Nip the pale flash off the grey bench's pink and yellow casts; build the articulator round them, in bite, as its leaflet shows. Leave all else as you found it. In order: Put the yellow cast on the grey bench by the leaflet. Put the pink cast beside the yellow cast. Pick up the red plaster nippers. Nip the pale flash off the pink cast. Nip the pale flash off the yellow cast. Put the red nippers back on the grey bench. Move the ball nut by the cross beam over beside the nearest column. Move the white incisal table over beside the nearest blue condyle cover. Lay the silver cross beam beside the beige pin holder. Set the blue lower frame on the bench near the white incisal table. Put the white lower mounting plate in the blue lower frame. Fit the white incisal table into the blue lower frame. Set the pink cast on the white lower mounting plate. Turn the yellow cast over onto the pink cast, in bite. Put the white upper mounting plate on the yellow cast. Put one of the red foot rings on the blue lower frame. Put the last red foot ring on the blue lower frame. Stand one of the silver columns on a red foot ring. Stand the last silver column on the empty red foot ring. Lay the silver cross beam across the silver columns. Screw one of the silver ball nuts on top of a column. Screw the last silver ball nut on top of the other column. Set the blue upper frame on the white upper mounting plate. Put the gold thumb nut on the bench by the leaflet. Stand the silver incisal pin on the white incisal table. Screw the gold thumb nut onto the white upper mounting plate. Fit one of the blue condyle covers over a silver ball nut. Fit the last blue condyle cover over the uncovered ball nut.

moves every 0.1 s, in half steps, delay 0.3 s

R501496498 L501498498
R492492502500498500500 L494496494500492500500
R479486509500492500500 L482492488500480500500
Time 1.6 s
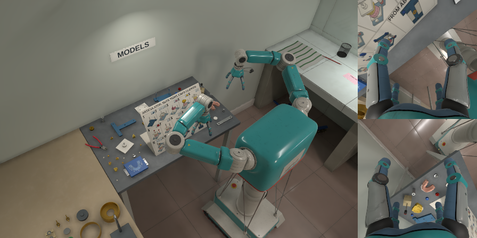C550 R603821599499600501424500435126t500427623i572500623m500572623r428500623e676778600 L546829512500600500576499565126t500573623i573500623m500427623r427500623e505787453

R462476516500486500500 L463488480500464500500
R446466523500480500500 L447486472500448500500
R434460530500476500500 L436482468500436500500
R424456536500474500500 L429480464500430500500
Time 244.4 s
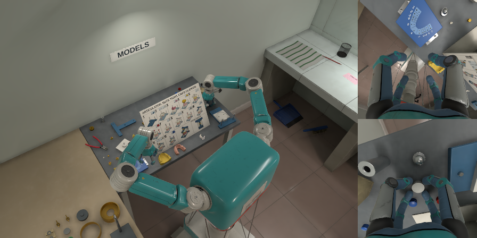C550 R560864589500600500457500410030t500479623i522500623m500522623r478500623e622791557 L470834461500600500442500581061t500537624i537500623m500463623r462500623e454761392

Rt500502500i494500500m500499500r504500500 L500498500
Rt500502499i497500499m500497499r502500499
Rt500506497i492500496m500491496r507500497
Rt500507496i491500495m500490495r509500495
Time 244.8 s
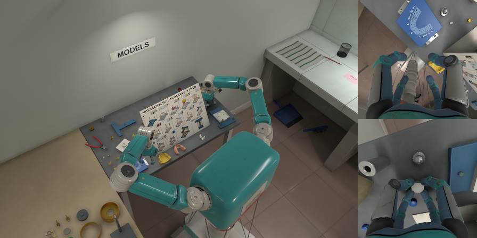C550 R560863589500600501457500410023t500483624i518500624m500519624r482500623e622791557 L470833461500600500442500581061t500537624i537500623m500463623r462500623e454761392

Rr508500496
Rt500506497m500491496
Rt500506498
hold
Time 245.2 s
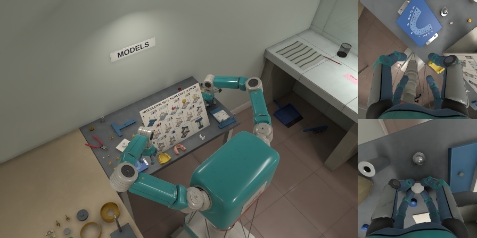C550 R560864589500600500457500410021t500483623i517500623m500518623r483500623e622791557 L470834461500600500442500581061t500537624i537500623m500463623r462500623e454761392

hold
R502488496
R506470494
R520458479499496502500
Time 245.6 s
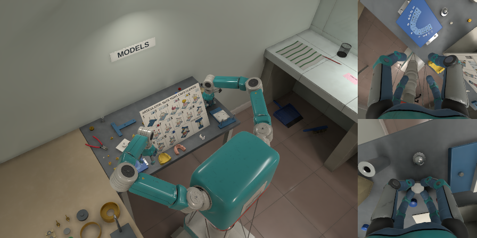C550 R560864589500600501457501410021t500484623i517500623m500518623r483500622e622791557 L470834461500600500442500581061t500537624i537500623m500463623r462500623e454761392

R539458462500490500500
R550468454500488500500
R550480454500488500500
R539490462500488500500
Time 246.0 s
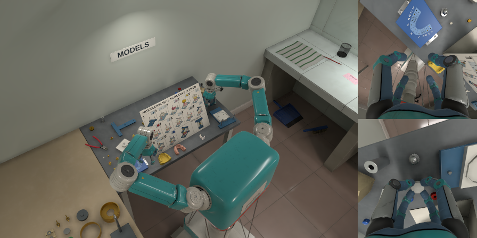C550 R563858586500600500459500409021t500483623i517500623m500518623r483500622e626788556 L470834461500600500442500581061t500537624i537500623m500463623r462500623e454761392

R530494470500492500500
R518496483500496500500e517488493
R512498491500496500500
hold
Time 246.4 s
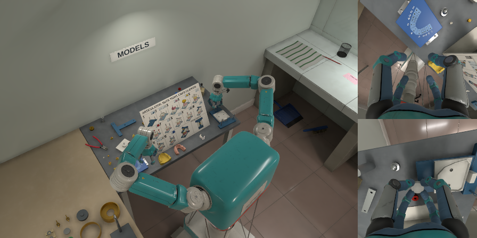C550 R572855578500600501467500406021t500483623i517500623m500518623r483500622e638784554 L470834461500600500442500581061t500537624i537500623m500463623r462500623e454761392

hold
R501496498
hold
hold
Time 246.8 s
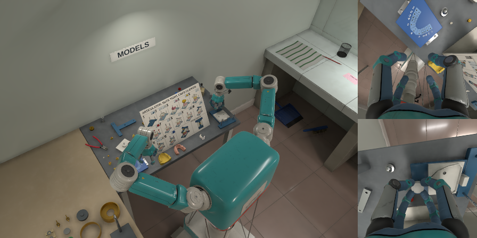C550 R574855576500600501469501405021t500483623i517500623m500518623r483500622e641782553 L470834461500600500442500581061t500537624i537500623m500463623r462500623e454761392

hold
R501504498
R500510496
R501516494
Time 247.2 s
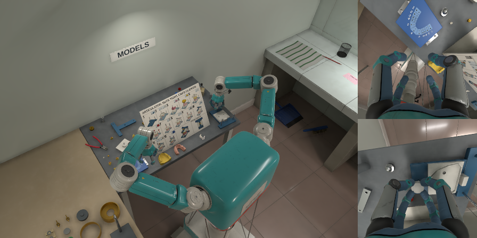C550 R574855576500600500469500405021t500483623i517500623m500518623r483500622e641782553 L470834461500600500442500581061t500537624i537500623m500463623r462500623e454761392

R500518496
R501516498
R501512498
R501508498
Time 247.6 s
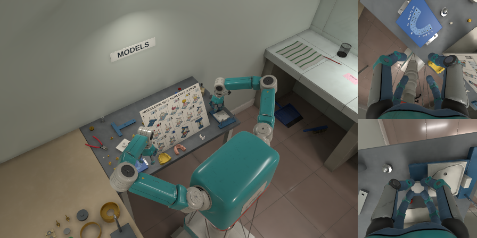C550 R574858575500600500469500405021t500483623i517500623m500518623r483500622e641783553 L470834461500600500442500581061t500537624i537500623m500463623r462500623e454761392

R501506498
hold
hold
Rt500505498i494500498m500494498r506500498
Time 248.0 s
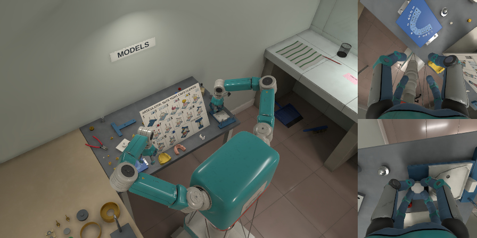C550 R574860575500600500469500405021t500483623i517500623m500518623r483500622e641785553 L470834461500600500442500581061t500537624i537500623m500463623r462500623e454761392

Rt500502499i498500499m500498499r502500499
R501498498t500499500i501500500m500501500r499500500
Rt500498500i502500500m500502500r498500500
Rt500496500i503500500m500503500r497500500
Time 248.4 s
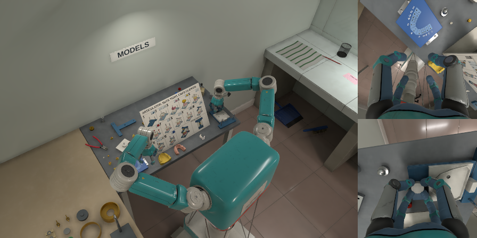C550 R574861575500600501469500405021t500483623i518500623m500518623r483500623e641785553 L470834461500600500442500581061t500537624i537500623m500463623r462500623e454761392

Ri503500500m500503500r497500500
Rt500497500m500502500r498500500
Rm500500499
Rt500498500m500499500
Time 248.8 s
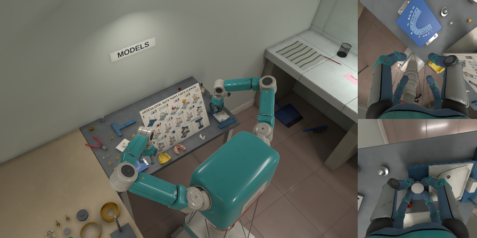C550 R574861575500600500469500405026t500481623i520500623m500521623r480500623e641785553 L470834461500600500442500581061t500537624i537500623m500463623r462500623e454761392

Ri502500500r501500500
Rt500499500
R502492501t500501500
R501488498t500501500
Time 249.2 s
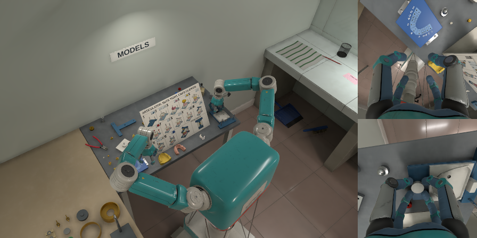C550 R574861575500600500469500405029t500478623i521500623m500521623r479500623e641785553 L470834461500600500442500581061t500537624i537500623m500463623r462500623e454761392

R501484498t500499500i500500501m500501500r499500500
R501484498t500499500
hold
hold
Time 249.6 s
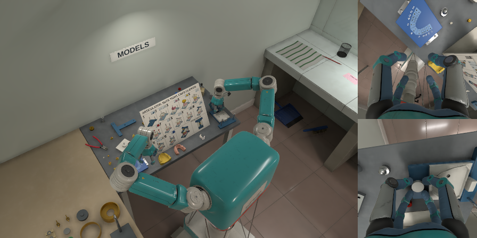C550 R574859575500600500469500405029t500479623i522500623m500521623r480500623e641784553 L470834461500600500442500581061t500537624i537500623m500463623r462500623e454761392

Rr499500500
hold
Rt500504500i495500499m500496500r503500500
Rt500505500i494500499r504500500
Rt500505500i494500500m500495500
Rt500505500i495500500m500495500r504500500
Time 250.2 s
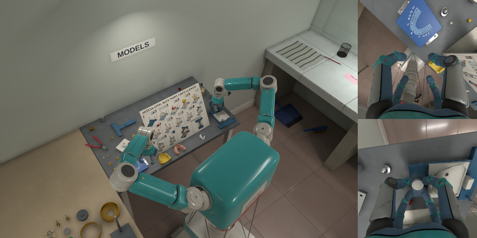C550 R574858575500600500469500405030t500478623i522500624m500522623r478500623e641784553 L470834461500600500442500581061t500537624i537500623m500463623r462500623e454761392

Rt500505500i495500500m500495500r504500500
Rt500505500i495500500m500495500r504500500
Rt500505500i495500500m500495500r504500500
Rt500505500i495500500m500495500r504500500
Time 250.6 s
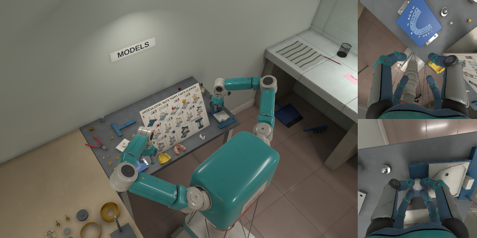C550 R574858575500600500469500405018t500484623i515500623m500516623r483500623e641784553 L470834461500600500442500581061t500537624i537500623m500463623r462500623e454761392

Rt500505500i495500500m500495500r504500500
Rt500505500i495500500m500495500r505500500
Rt500505500i494500500m500494500r505500500
Rt500505499i494500499m500494499r505500500
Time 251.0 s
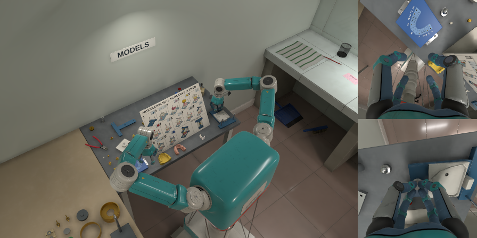C550 R574858575500600500469500405007t500490623i510500623m500511623r487500623e641784553 L470834461500600500442500581061t500537624i537500623m500463623r462500623e454761392

Rt500504499r505500500
Rm500495499r506500499
Rt500504498i493500497m500494497r505500498
Rt500506497i490500495m500491495r507500496
Rt500507497m500491495
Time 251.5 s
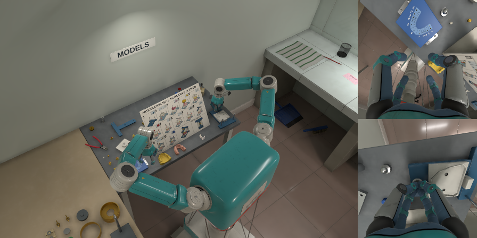C550 R574858575500600500469500405000t500494624i508500625m500507625r491500624e641784553 L470834461500600500442500581061t500537624i537500623m500463623r462500623e454761392

Rr507500496
Rt500506497
R500500500m500492496
R500504500
R500508500
R500512500t500505497i491500496
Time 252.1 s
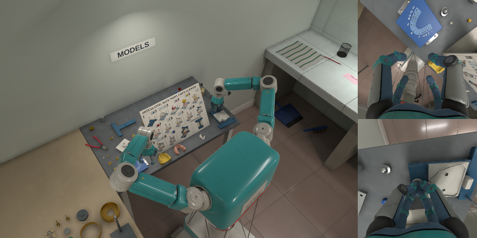C550 R574858575500600500469500405000t500494624i507500625m500506624r492500624e641784553 L470834461500600500442500581061t500537624i537500623m500463623r462500623e454761392

R500516500
R500520500t500511493i484500490m500485490r514500491
R500524500t500522483i468500473m500469474r530500476
R498526499t500531472i458500455m500459456r539500458
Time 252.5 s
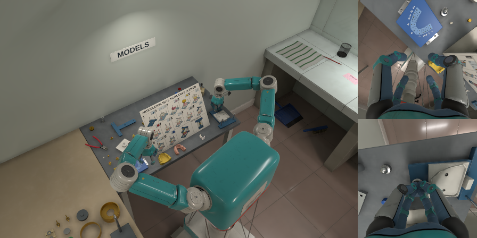C550 R574858575500600501469501405000t500494624i507500625m500506624r492500624e641784553 L470833461500600500442500581061t500537624i537500623m500463623r462500623e454761392

R497526501t500531471i458500454m500460455r539500457
R497526501t500531472i458500455m500460455r539500458
hold
hold
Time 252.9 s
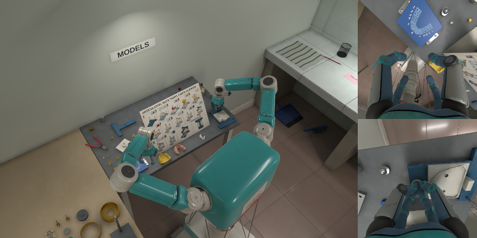C550 R575859575500600501469501405000t500496623i506500623m500505623r494500622e641784553 L471833460500600500442500581061t500537624i537500623m500463623r462500623e454761392

R497508501t500526477i462500462m500464463r534500465
R497488501t500506492i483500485m500485485r514500487
R495454497t500480500i513500499m500516499r482500500
R494422490t500470501i532500500m500533501r469500501
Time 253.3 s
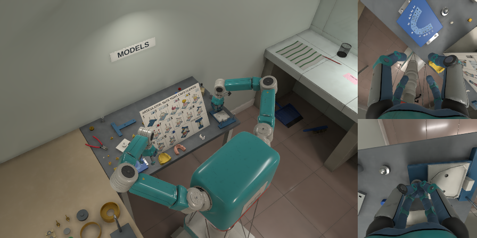C550 R575859575500600501469501405000t500496623i506500623m500504623r494500622e641784553 L471833460500600500442500581061t500537624i537500623m500463623r462500623e454761392

R486406476502496501500e500464491
R474408463500492500500t500482501e490462493
R462418448500484500500
R452434433500476500500r496500500
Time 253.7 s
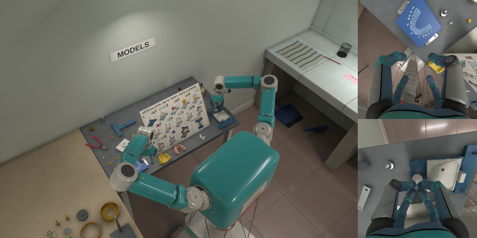C550 R574850574500600501469500405022t500480622i515500622m500515621r482500622e642782552 L470834461500600500442500581061t500537624i537500623m500463623r462500623e454761392

R445450425498474499500
R441462420498474499500
R438474417500474500500e441480500
R438484417500474500500e435482499
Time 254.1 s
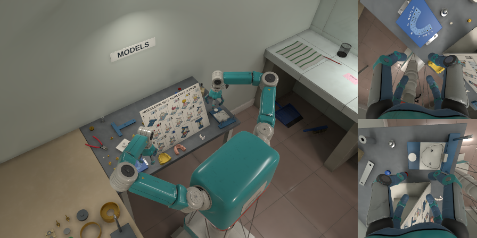C550 R566833563500600501480501402061t500463623i537500623m500537624r463500623e638775551 L470834461500600500442500581061t500537624i537500623m500463623r462500623e454761392

R436492416499474502500e427488497
R437498414499476502500
R437504414500476500500
R436508416500474500500
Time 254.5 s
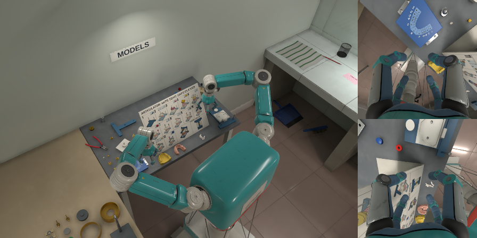C550 R552827546500600501500501400062t500463623i538500623m500538624r462500623e625771552 L470834461500600500442500581061t500537624i537500623m500463623r462500623e454761392

R438514417500474500500e414504483
R438518417499474502500e415502477
R438522417499474502500e415508472
R440526418500474500500e415514468
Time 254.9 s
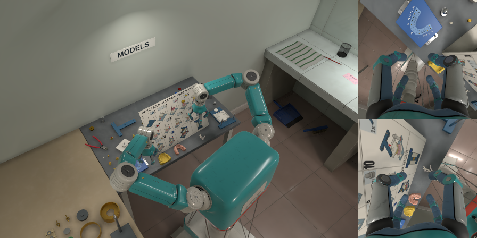C550 R539829527500600501519501402062t500463623i538500623m500538624r462500623e607770550 L470834461500600500442500581061t500537624i537500623m500463623r462500623e454761392

R442534419500476500500e415520463
R443538424499476502500e421526462
R453540436499478502500e435526465
R464540449500482500500
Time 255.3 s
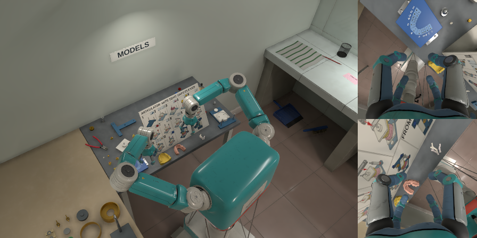C550 R525834509500600500538500408062t500463623i538500623m500538624r462500623e588772544 L470834461500600500442500581061t500537624i537500623m500463623r462500623e454761392

R476536464500486500500
R485530478499490502500
R494520490499494502500
R500510496500496500500
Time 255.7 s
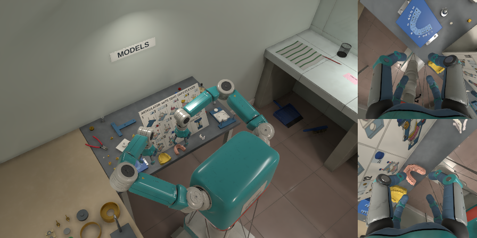C550 R514843495500600500553500415062t500463623i538500623m500538624r462500623e573777536 L470834461500600500442500581061t500537624i537500623m500463623r462500623e454761392

R501504498
hold
hold
hold
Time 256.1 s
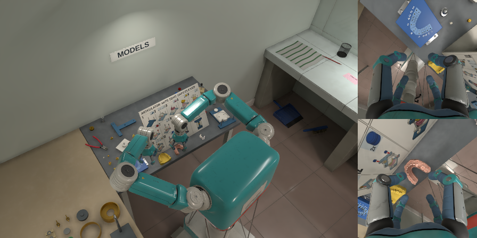C550 R512848492500600500558500418062t500463623i538500623m500538624r462500623e570781534 L470834461500600500442500581061t500537624i537500623m500463623r462500623e454761392

Rt500519500i518500500m500519500r482500500
Rt500517502
Rt500525493m500515499r485500500
Rt500531482
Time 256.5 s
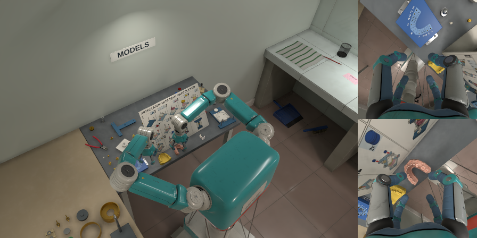C550 R512849492500600500558500418062t500463623i538500623m500538624r462500623e570781534 L470834461500600500442500581061t500537624i537500623m500463623r462500623e454761392

Rt500529479i503500500r497500500
Rt500523481
Rt500518483
Rt500515484
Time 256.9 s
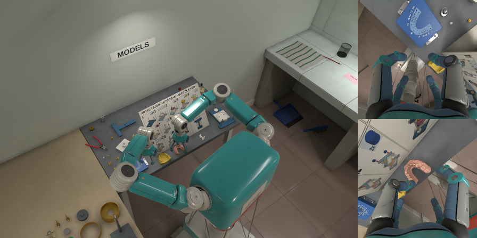C550 R512849492500600500558500418050t500492618i555500623m500555623r445500623e570781534 L470834461500600500442500581061t500537624i537500623m500463623r462500623e454761392

hold
hold
Rt500500495
hold
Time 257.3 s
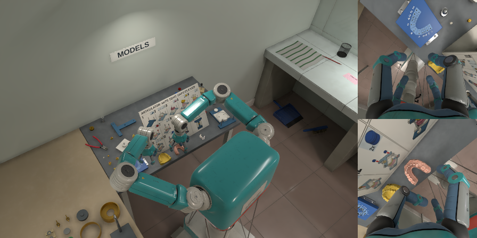C550 R512849492500600500558500418023t500519594i556500623m500556623r444500623e570781534 L470834461500600500442500581061t500537624i537500623m500463623r462500623e454761392

hold
R502512505t500500497
R501528510
R501540512
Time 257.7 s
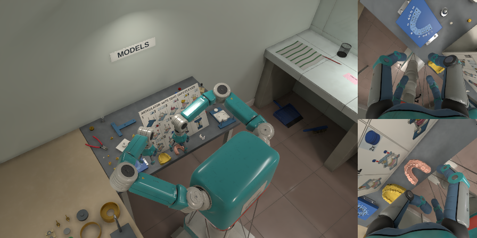C550 R512849492500600500558500418019t500523586i556500623m500556623r444500623e570781534 L470834461500600500442500581061t500537624i537500623m500463623r462500623e454761392

R501546510
R503542504t500500501e496518500
R500532500e493512496
R501522498t500500502e497514501
